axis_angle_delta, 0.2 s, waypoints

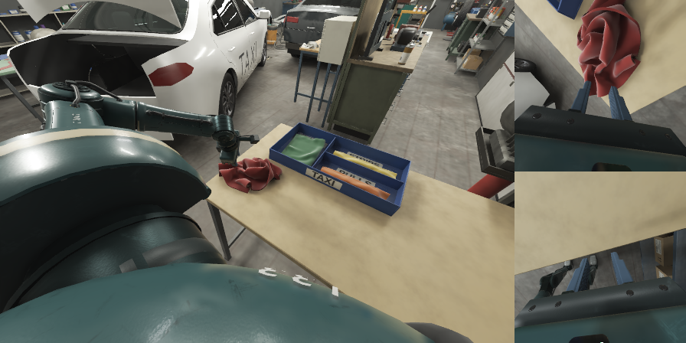R 412 -304 112, 9 0 -100, 9 -100 1, 40. L 411 500 155, 35 26 -90, -73 -53 -43, 34. Base. Head 45 45. Camera 86 57 627, 50 50 -71, 71 -71 0

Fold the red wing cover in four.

right position: 0.0 0.0 0.0
left position: 0.0 0.0 0.0; rotation: 0.17 0.93 0.31 0.1
base: -0.3 -2.5 4.0
